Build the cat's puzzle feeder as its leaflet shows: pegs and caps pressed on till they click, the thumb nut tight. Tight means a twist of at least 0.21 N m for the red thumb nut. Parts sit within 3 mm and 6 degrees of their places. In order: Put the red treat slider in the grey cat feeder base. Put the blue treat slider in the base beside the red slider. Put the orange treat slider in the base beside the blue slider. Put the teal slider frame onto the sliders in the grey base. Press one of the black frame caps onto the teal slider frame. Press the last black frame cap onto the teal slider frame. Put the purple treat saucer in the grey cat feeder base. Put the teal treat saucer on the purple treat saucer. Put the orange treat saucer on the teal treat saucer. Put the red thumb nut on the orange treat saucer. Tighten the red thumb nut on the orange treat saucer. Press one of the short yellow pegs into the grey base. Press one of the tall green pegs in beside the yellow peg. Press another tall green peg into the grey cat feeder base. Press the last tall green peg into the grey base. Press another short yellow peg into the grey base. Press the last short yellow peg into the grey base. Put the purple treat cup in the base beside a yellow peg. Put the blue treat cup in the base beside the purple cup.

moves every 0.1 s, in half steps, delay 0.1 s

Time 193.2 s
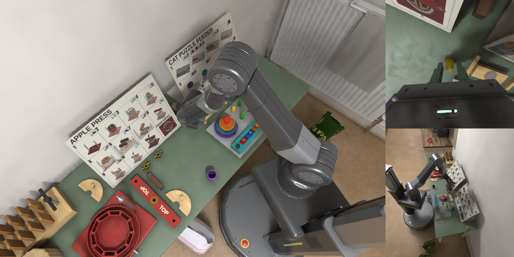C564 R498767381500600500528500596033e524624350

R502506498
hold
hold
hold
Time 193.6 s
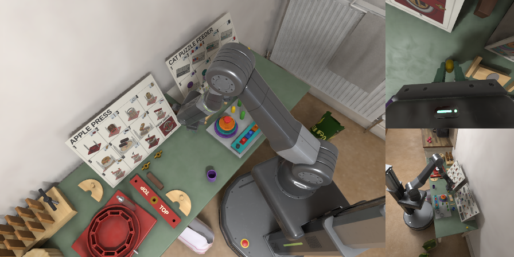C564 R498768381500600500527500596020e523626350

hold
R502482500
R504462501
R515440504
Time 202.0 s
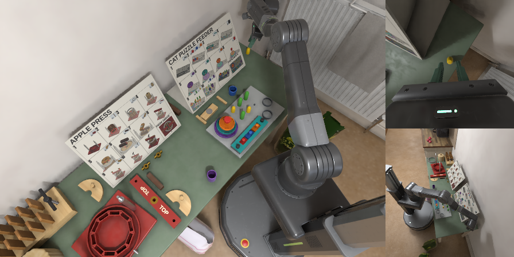C564 R573755502480598503516500599030e581660414

R498498498
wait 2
R500506498
R500516498
R498528498
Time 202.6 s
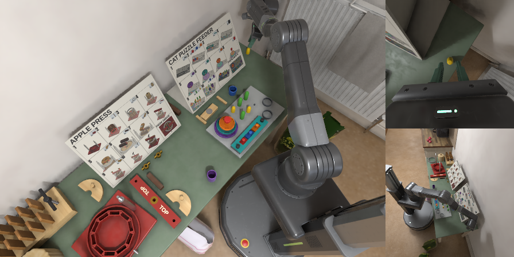C564 R573755502480598503516500599030e581660414

R498534498
R498536498
R500534498
R500526498
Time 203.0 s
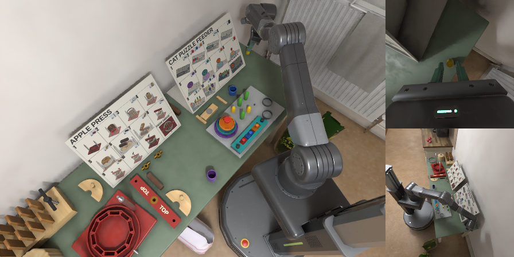C564 R573763502480598503516500599030e580665416

R500518498500502500470
R500512498
R500506498
hold
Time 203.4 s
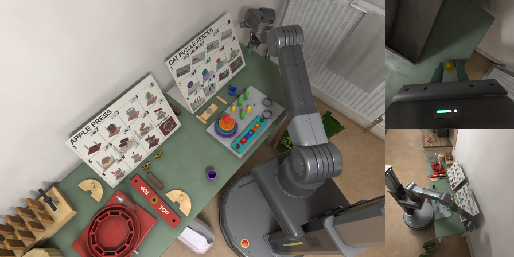C564 R573768502480598503517500599030e580668417

hold
hold
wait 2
R500482498
R499464496
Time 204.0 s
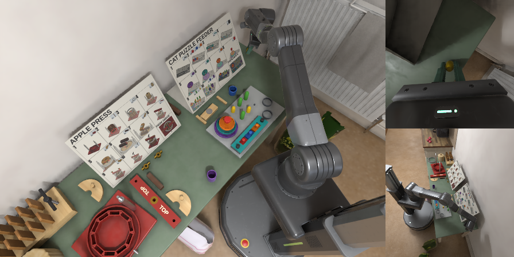C564 R573768502480598503517500599019e580668417

R499448480500498500500
R499444462
R498452436500498500500
R497468412500496500500
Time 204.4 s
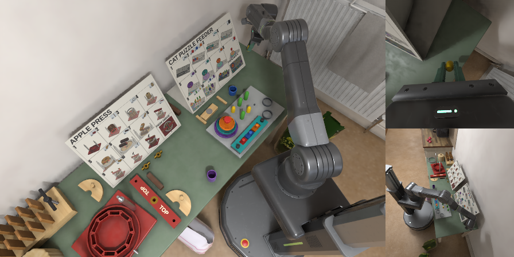C564 R573758498480598503516500599019e581657413

R497480400500496500500
R497490398498496500500
R497496398498496500500
R497498398500496498500
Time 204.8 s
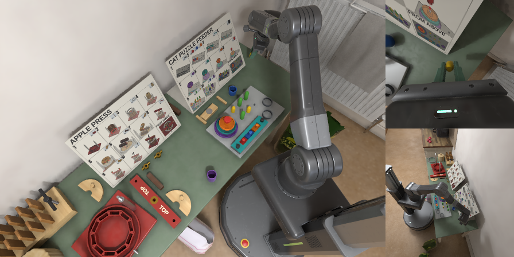C564 R572754478480598503513500599019e580638403

R497498396500494498500
R497498396498494500500
R497498398498496500500
R497498398500496500500
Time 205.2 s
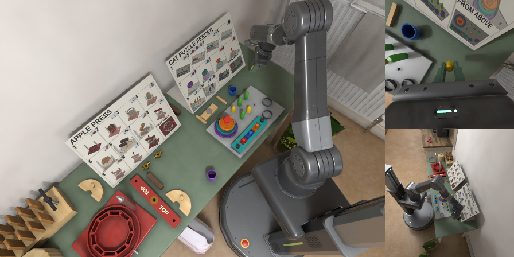C564 R572754455480598502509500600019e580625393

R497498398500496500500
R497498398498496500500
R497500398498494500500
R498504402
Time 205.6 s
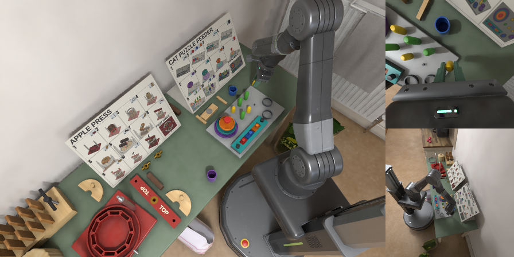C564 R571754432480598501507500600019e579616384

R500514417500498500500
R498524438500498500500
R499528464
R500526486
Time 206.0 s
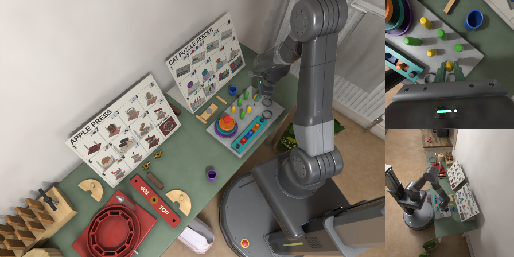C564 R571757414480598501504500600019e577613379

R501514496
R500502498
hold
hold
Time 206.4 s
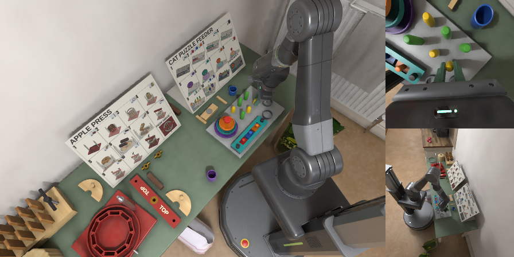C564 R571760413480598501504500600019e576615381

hold
hold
R502500500
hold
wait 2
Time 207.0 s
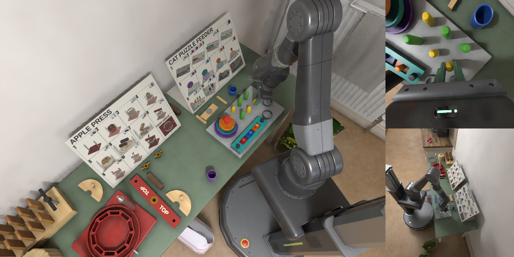C564 R571761413480598501504500600019e576615382

R500502498
R500504498
R500506500
R500508500
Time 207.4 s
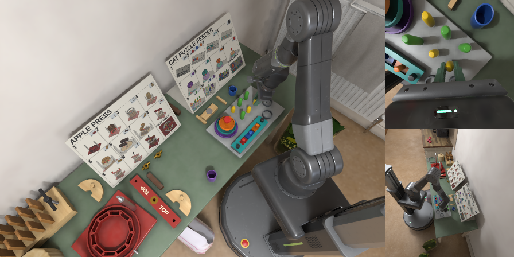C564 R571761413480598501504500600019e576616382

R500510498
R500512498500500500500
R500514498
R500514498
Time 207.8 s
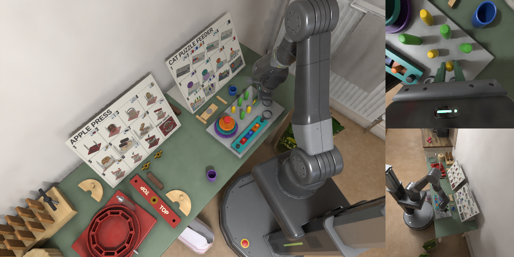C564 R571763413480598500504500600019e576617384

R500512498
hold
R500504498
R500502498
R500498498
R500496498
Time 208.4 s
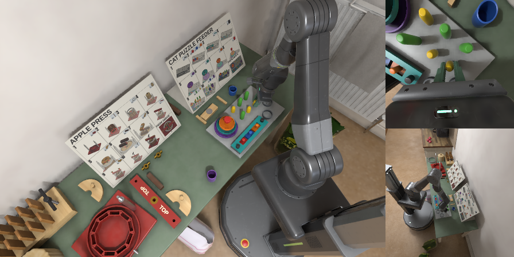C564 R571764413480598500504500600019e575618385

hold
hold
R500496498500500500515
R500496498500500500511
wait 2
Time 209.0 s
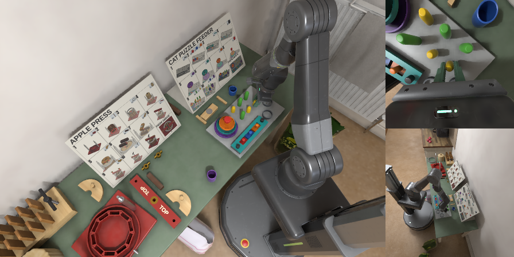C564 R571764413480598500504501600022e575618384

hold
hold
R500490500
R500472500
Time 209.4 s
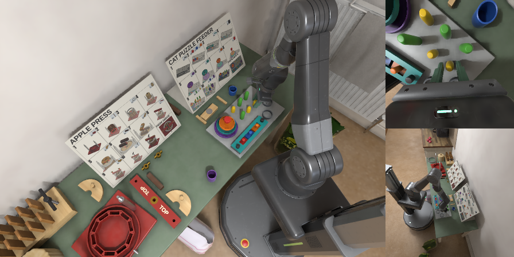C564 R571764413480598500504501600030e575617384

R499454494
R495440489
R482444470500500498521
R464460442
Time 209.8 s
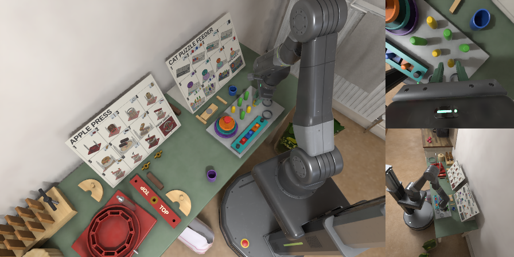C564 R570755412480598500504500600030e577611376

R450476422501500496500
R444488412501500494500
R442496407499498494500
R442498407499498494500
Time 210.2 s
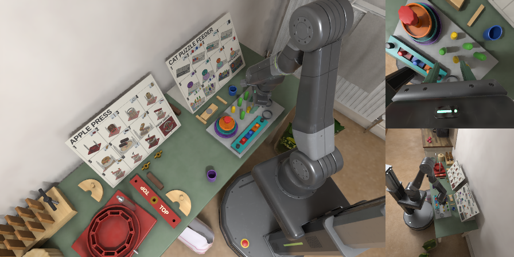C564 R560749396484599501504500600051e570604362

R444496406499500494500
R444496406499500494500
R444498406499500496500
R442498407499500496500
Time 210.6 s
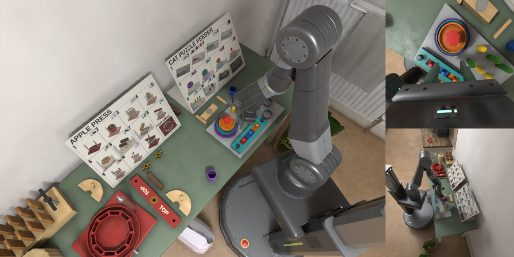C564 R548748376489599501503500600051e560601348

R442496409497500494500
R442496409497500494500
R442498409499500494500
R444498406499500494500
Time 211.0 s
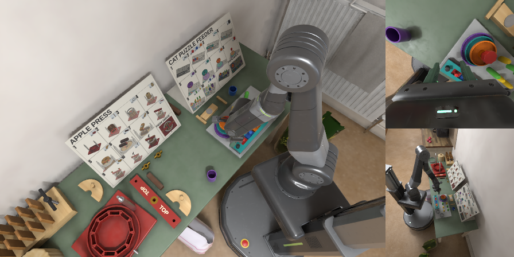C564 R535748356494600501503500600051e551600332

R444498406497500494500
R442498409498500496500
R445504416498500496500
R452512427
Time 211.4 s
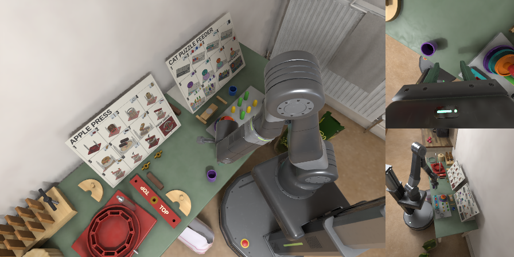C564 R522747335498600501503499600051e546601317

R465518448498500498500
R482524472
R493520489
R498510498
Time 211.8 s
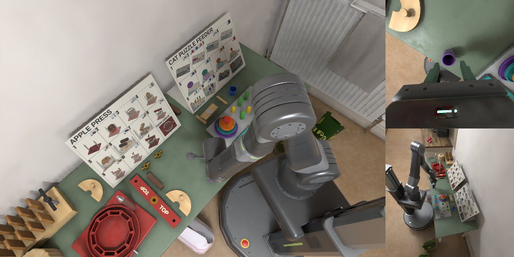C564 R515751323500600500503500600051e540605309

hold
hold
hold
hold
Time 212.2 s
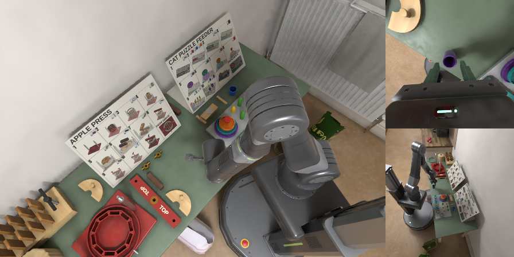C564 R514753323500600500503500600051e538606309

hold
R502500502
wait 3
R502506500
R502514500
R502522500
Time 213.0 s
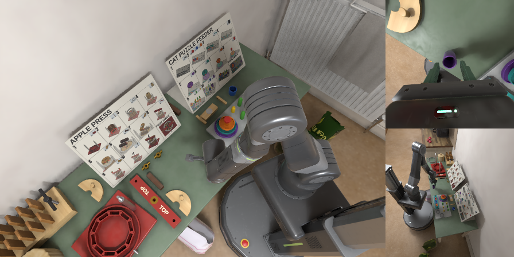C564 R514754323500600500503500600051e537606309

R502528500
R502530500
R500528502
R502522502
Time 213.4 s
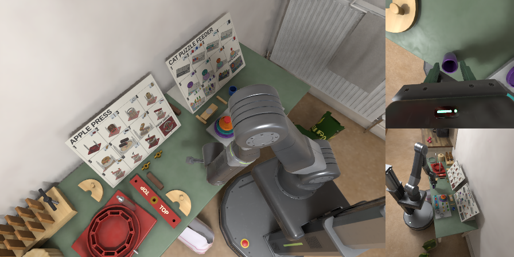C564 R514760322500600500503500600051e531611308

R502516500500500500460
R502510500500500500460
R500504500500500500460
R500500502500500500460
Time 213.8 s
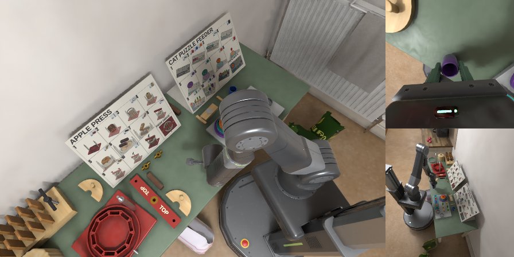C564 R514763322500600500503500600039e527614307

R502500502500500502490
R502500500500500502490
R502500500500500500490
hold
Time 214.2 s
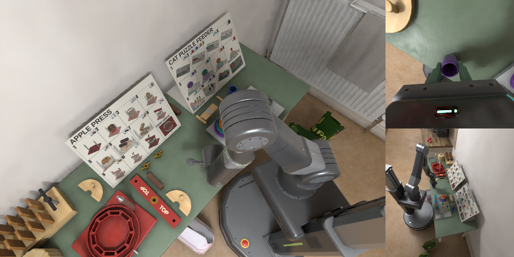C564 R514763322500600500503500600039e526614307

hold
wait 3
R502482502
R504464503
R514446516
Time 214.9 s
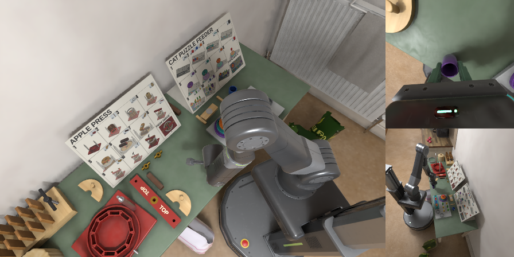C564 R514762323500600500503500600039e528613308

R527438535
R546448557500502500500
R560466573
R565480582502504500500
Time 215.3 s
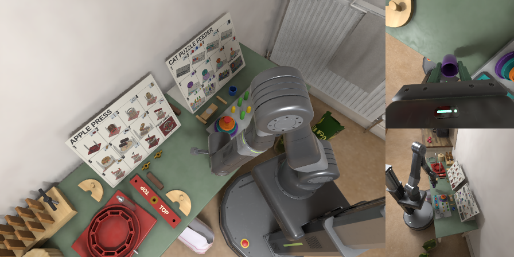C564 R520750330499600500504500600039e542603314

R567488584
R569494586502504498500
R567496586
R567496586502504500500
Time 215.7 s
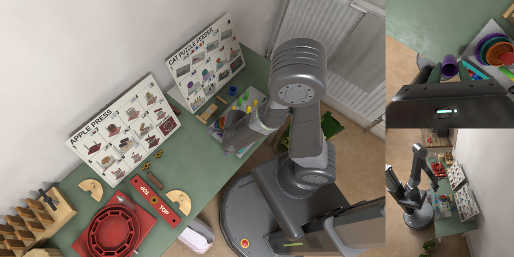C564 R535747348500600500507500600039e551600327

R569496586502504500500
R569496586502504500500
R567496586
R567496586502504498500
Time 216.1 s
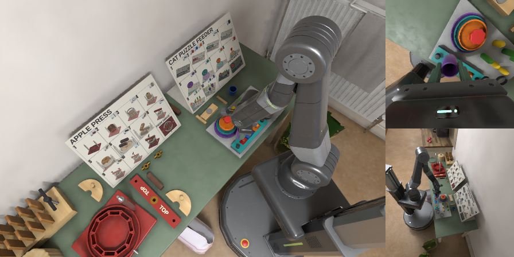C564 R549746367499600500510500600039e559599341

R569498586
R569498586502504498500
R567496586
R567496586500504500500
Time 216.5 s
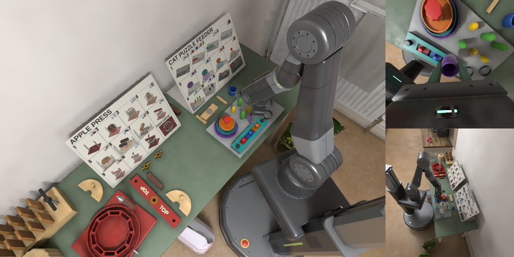C564 R564745386499600500512500599039e568600353

R567498586500504500500
R567504586502504498500
R565514580
R553530566
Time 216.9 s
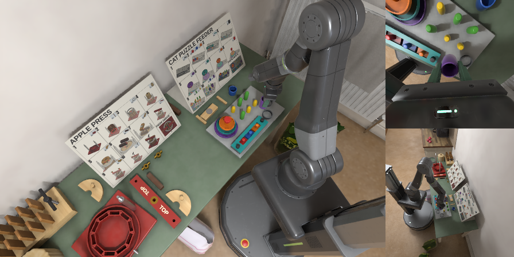C564 R579745405499600500515501599039e577603364

R536542548
R520542528
R507532509502502500500
R500516500
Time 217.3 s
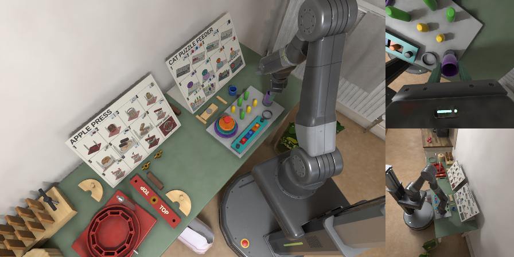C564 R588753416500600500516500599039e580610377

R500504498500500500500
hold
hold
hold
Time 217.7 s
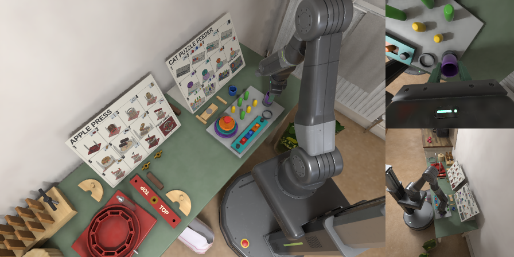C564 R588755416500600500516500599039e580612379

hold
R499498496
hold
R499498496
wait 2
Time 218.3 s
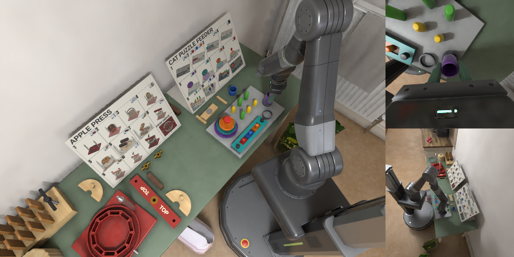C564 R588755416500600500516500599039e580612378

hold
R498502498
R498506500
R500506500
R500506498
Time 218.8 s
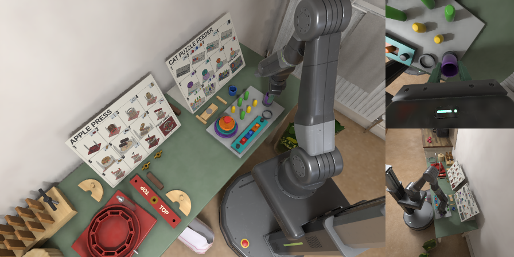C564 R587756416500600500516500599039e579612379

R500510498
R500512498
R502512498
R500514498
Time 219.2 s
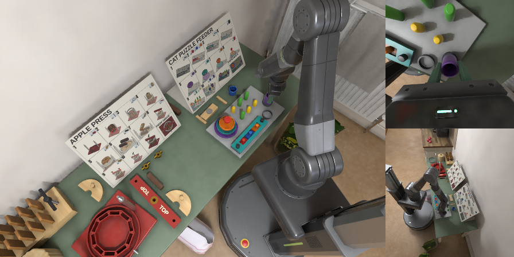C564 R587757416499600500516500599039e579613381

R500516498
hold
hold
R500508498
R500502498
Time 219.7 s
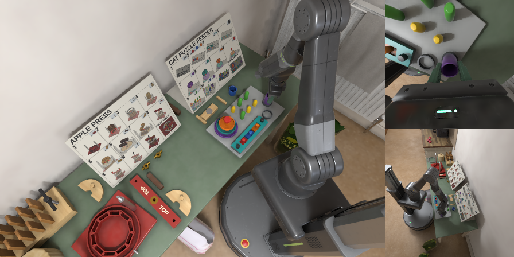C564 R587758416499600500516500599039e580614381

R500496498
R500490498
R500486498
R500486498
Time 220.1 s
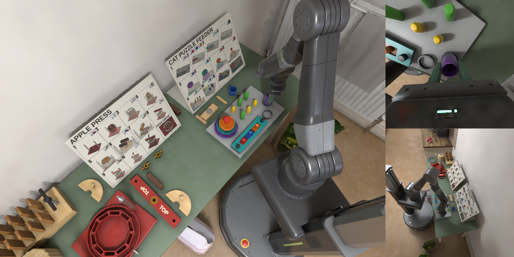C564 R587757416500600500516500599039e579613380

R500490498
hold
hold
hold
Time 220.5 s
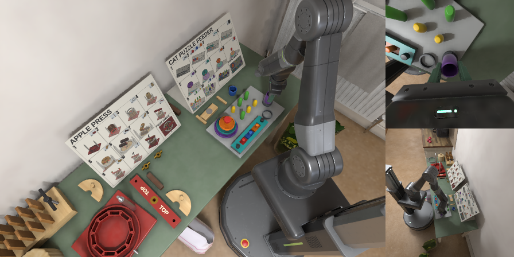C564 R587755416500600500516500599039e580612378

R500502500
R500506500
R500508498
R500508498
R500508498
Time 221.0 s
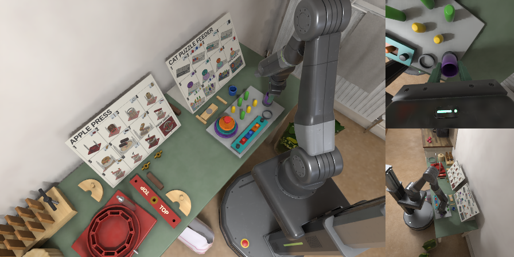C564 R587756416500600500516500599039e579613379

R500510498
R500512498
R500514498
hold
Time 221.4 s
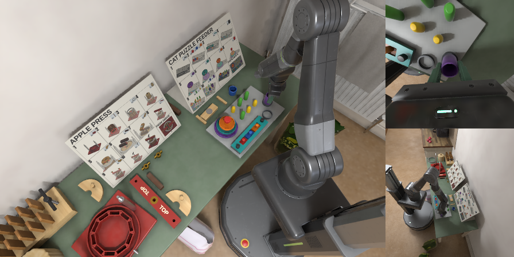C564 R587758416499600500516500599039e579614381

hold
R500508498
R500502498
R500496498
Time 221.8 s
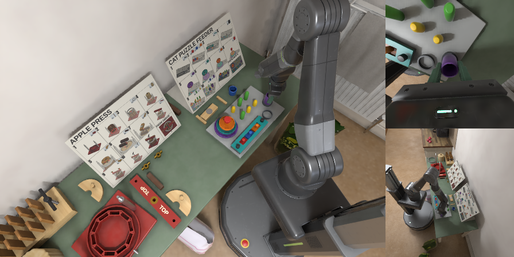C564 R587758416499600500516500599039e580614381

R500490498
R500484498
R500484498
hold
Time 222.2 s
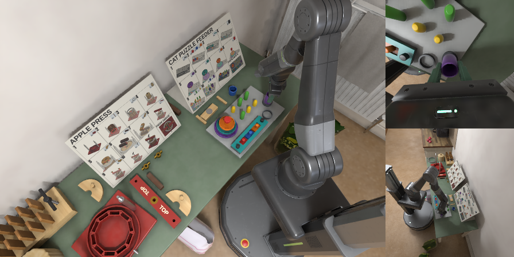C564 R587755416500600500516500599039e580612379

hold
hold
R500502498
R500506498500498500500
R500508498
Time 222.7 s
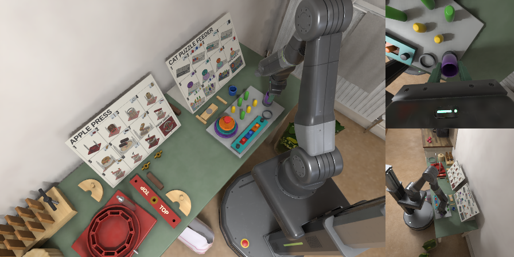C564 R587755416500600500516500599039e580612379

R500508498
R500510498
R500512498
R500512498
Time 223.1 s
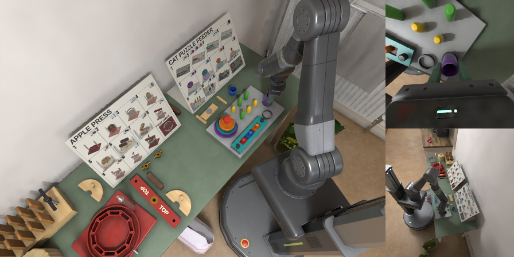C564 R587757416500600500515500599039e579613380

R500514498
hold
hold
R498508498
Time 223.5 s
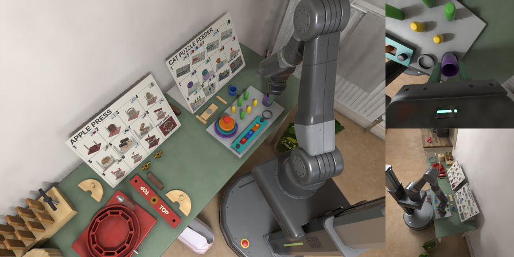C564 R587758416499600500515500599039e580614381

R498502498
R500496498
R500490498
R500486498
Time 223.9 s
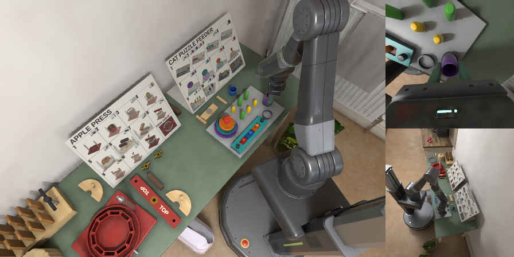C564 R587757416500600500515500599039e579614380

R500486498
R500490498
hold
R500498498
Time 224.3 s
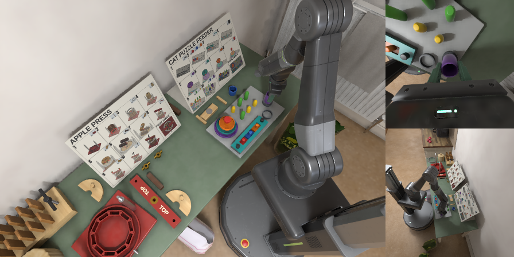C564 R587755416500600500515500599039e580612378

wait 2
R500502498
R500506498
R500508498
R502508500
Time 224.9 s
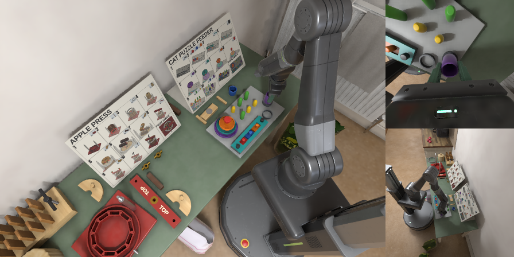C564 R587756416500600500515500599039e579612379

R502510500
R500512498
R500512498
R500514498
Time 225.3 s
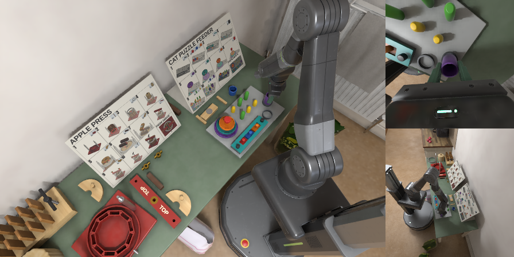C564 R587758416500600500515500599039e579614381

hold
hold
R498508498
R498502498
